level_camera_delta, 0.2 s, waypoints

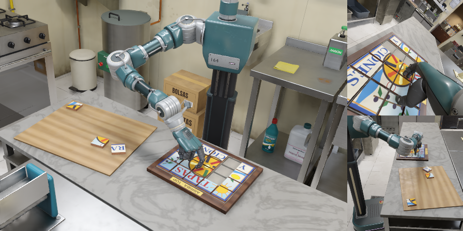R 117 861 1098, 0 100 0, 81 0 -58, 59, tips 15 10 124, 24 84 125, 7 83 125, -10 42 56, -22 41 51. Base. Camera 897, 3 52 85, 100 -6 0

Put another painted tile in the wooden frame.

R500500500500500500506t500498500i500502500m500506500r500499505l500499504 B500500500
